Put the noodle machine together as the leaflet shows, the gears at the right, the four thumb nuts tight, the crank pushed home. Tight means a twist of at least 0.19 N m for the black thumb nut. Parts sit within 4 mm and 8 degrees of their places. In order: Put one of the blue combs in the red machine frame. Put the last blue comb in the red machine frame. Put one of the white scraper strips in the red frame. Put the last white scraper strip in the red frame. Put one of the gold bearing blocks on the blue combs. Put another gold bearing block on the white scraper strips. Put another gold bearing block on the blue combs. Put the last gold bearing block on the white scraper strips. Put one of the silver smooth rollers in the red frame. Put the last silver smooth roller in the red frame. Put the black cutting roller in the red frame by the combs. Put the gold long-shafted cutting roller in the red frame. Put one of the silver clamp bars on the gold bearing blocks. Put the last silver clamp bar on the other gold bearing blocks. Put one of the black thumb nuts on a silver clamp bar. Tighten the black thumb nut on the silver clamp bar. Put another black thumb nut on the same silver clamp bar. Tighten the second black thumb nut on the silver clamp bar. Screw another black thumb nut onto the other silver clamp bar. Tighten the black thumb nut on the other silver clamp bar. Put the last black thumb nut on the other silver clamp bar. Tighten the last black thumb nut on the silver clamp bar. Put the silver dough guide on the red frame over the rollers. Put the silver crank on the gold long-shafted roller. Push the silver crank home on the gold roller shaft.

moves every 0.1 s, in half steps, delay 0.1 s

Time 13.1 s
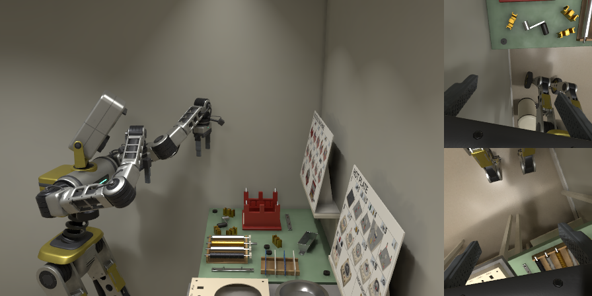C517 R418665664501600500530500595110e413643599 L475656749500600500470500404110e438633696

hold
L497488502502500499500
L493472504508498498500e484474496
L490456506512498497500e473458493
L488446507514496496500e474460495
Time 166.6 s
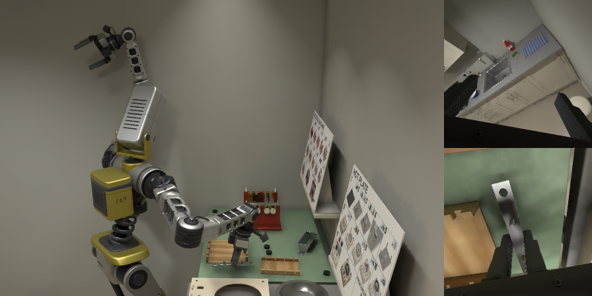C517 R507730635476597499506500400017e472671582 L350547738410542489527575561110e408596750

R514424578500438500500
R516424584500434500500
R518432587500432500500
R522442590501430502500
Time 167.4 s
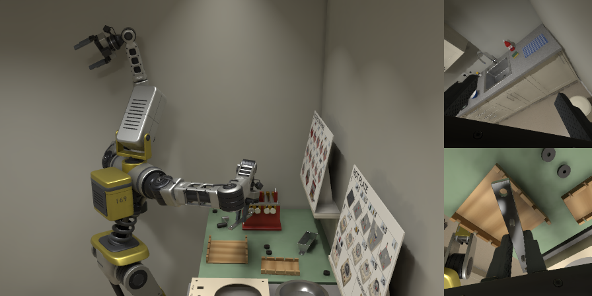C517 R516703671488597478587500451017e507652613 L350547738410542489527575561110e408596750

R534480599502432499500
R535482600502432499500
R535482600502430499500
R535482600502430499500
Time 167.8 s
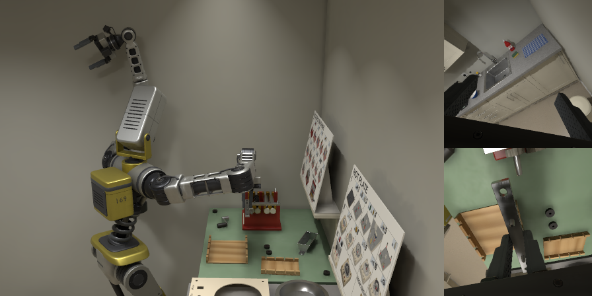C517 R524699694500597475600500502017e514645636 L350547738410542489527575561110e407596750

R535484600502432499500
R532488600502432499500e495488585
R531494598502430499500
R531496598503430498500
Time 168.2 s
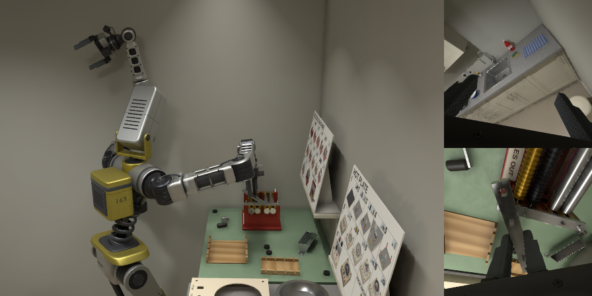C517 R531695716512597478585501553017e515642656 L350547738410542489527575561110e407596750

R530500599502432499500
R530502599502432499500
R529502597503432498500
R526504589503438498500
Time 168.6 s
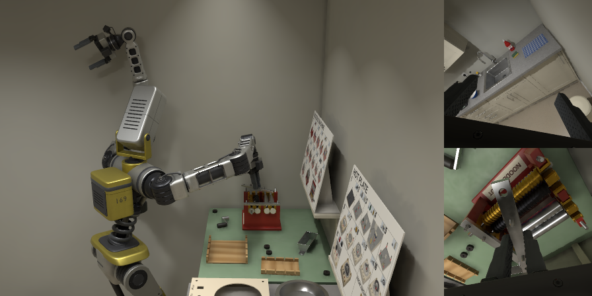C517 R537695738521597488546501589017e512644674 L350547738410542489527575561110e408596750

R522510571502450499500
R517514551502464499500
R512514528501480497500
R506512510501492497500
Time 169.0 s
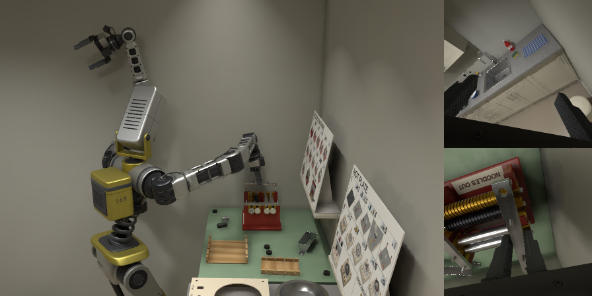C517 R541697755524597498508500600017e507647687 L350547738410542489527575561110e407596750

hold
hold
R502500499
hold
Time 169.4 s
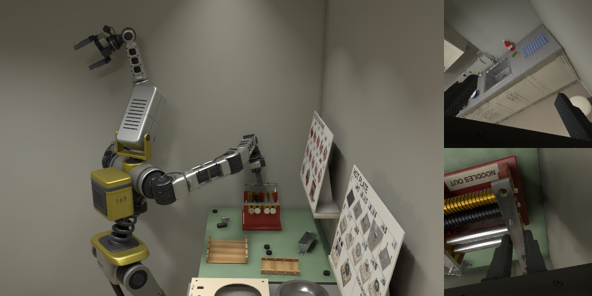C517 R542699756525597499504500600017e507648688 L350547738410542489527575561110e408596750

hold
R499500498
R499504498
R499506498
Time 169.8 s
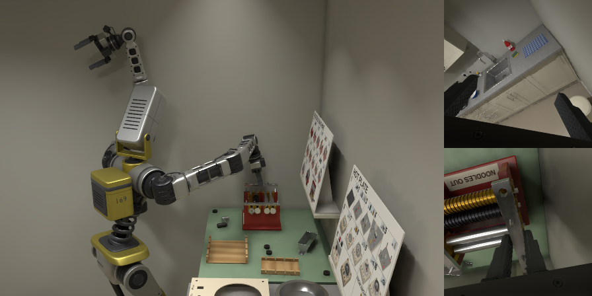C517 R542699756525597499504500600017e507648688 L350547738410542489527575561110e408596750

R498508501
R500510500
R500510500
R500510500
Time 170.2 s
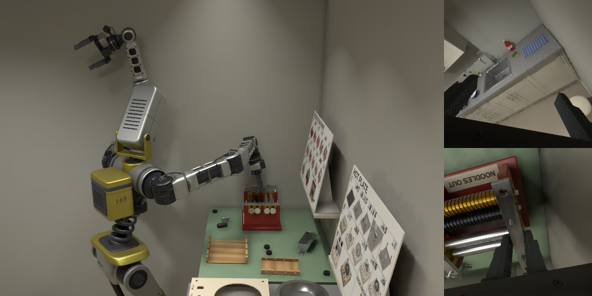C517 R542701756525597499504500600017e507649687 L350547738410542489527575561110e408596750

R500510500
R500508500
R500508500
R500510500
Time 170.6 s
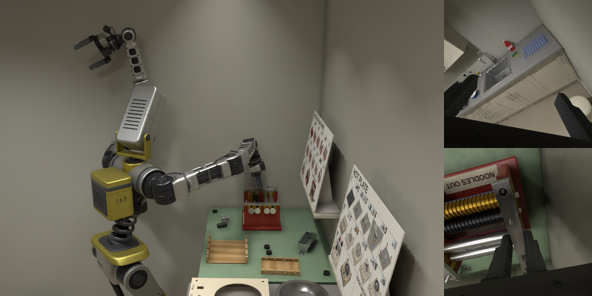C517 R542703756525597499504500600017e507650687 L350547738410542489527575561110e408596750

R499510498
R499510498
R500508500
R500506500
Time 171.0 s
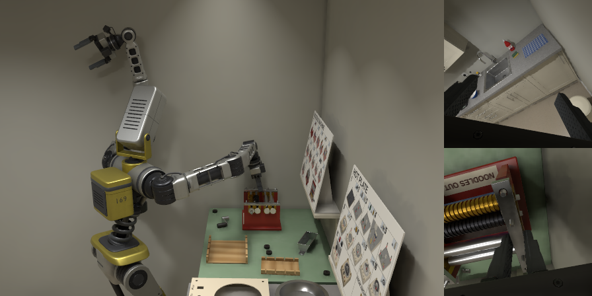C517 R542706756525597499504500600017e507651687 L350547738410542489527575561110e408596750

R500504500
R500502500
hold
hold
R500502500499500503515
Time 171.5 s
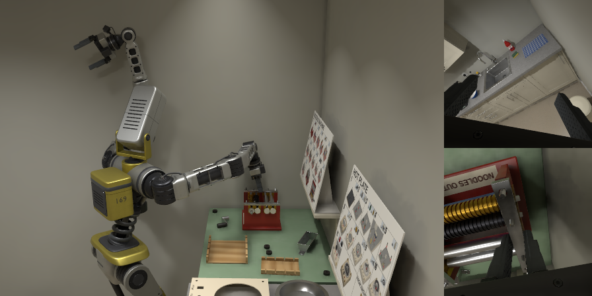C517 R542707756526597499504500600017e508652687 L350547738410542489527575561110e408596750

R500502500499500503513
hold
hold
R500496500
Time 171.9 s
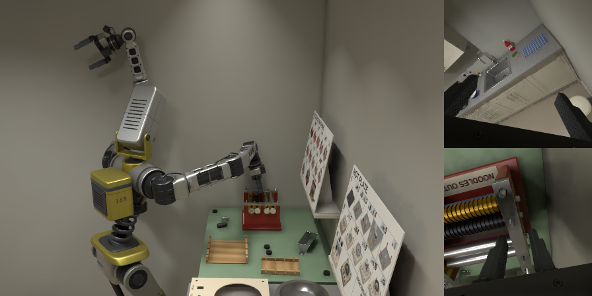C517 R542707756525597499504500600030e507652687 L350547738410542489527575561110e408596750

R497490499
R491480501500496500500
R481470500500492500500
R462468499500482500505
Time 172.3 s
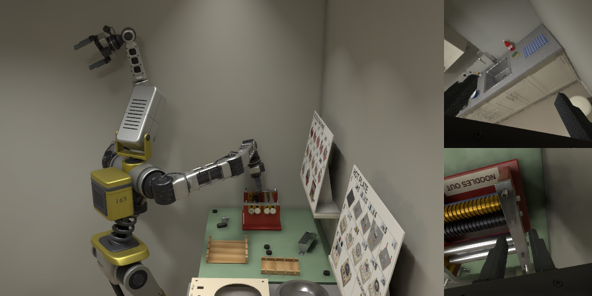C517 R541704756525597499502500600030e507651687 L350547738410542489527575561110e408596750

R442472500500468500500
R422486498500454500506
R405506497500444500500
R397528499500438500506e511498475
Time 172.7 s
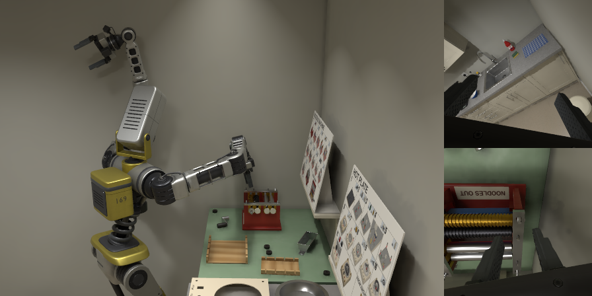C517 R526699756524597506474500597041e510647681 L350547738410542489527575561110e408596750

R396544502501438502500
R399558507499438503506
R404568511498438501500
R412566513500442500505
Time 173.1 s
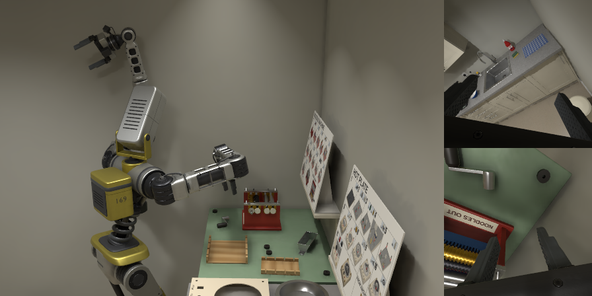C517 R503710757518597517432500574053e511649678 L350547738410542489527575561110e407596750

R423560512501448502500
R440546508501460502500
R459530506500474500500
R479516504500486500500
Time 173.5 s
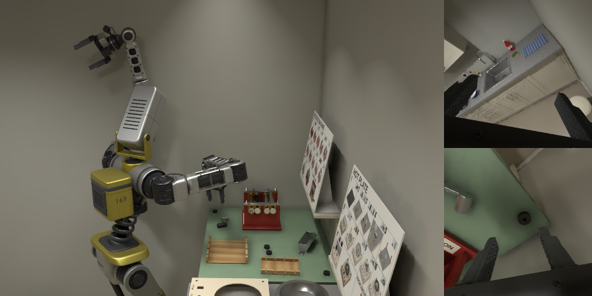C517 R488722760511597522411500545058e511656682 L350547738410542489527575561110e407596750

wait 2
R500500500
hold
R500504500500500500496
R501512502
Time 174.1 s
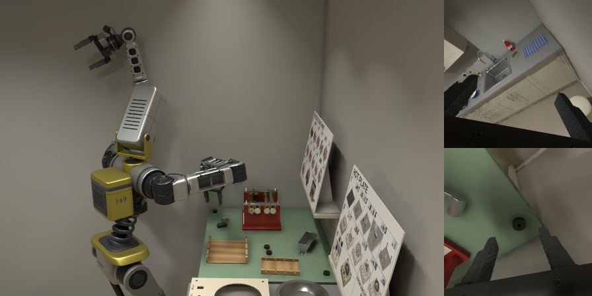C517 R486723760510597523409500542058e510657683 L350547738410542489527575561110e407596750

R500524504500500500486
R502536508
R503542510500498500497
R503542510
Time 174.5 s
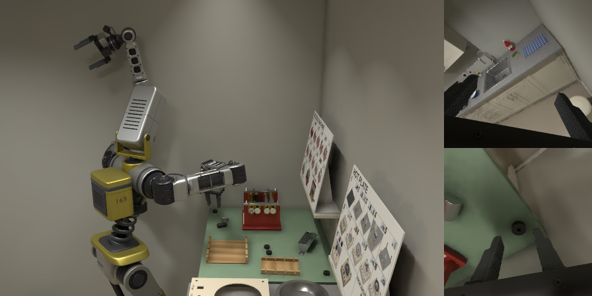C517 R486728761510597522409500542042e510660684 L350547738410542489527575561110e407596750

R502536508
R503524505
R501512502
hold
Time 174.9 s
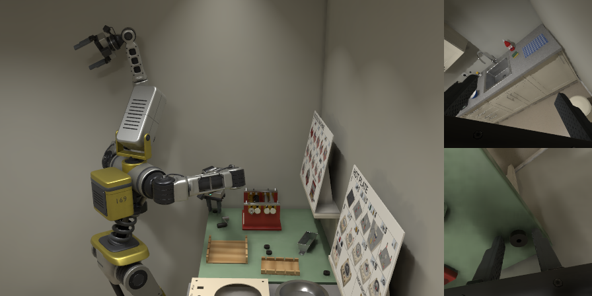C517 R487736763510597523409500541039e509664686 L350547738410542489527575561110e407596750

R500500500
R500500500500500500460
hold
hold
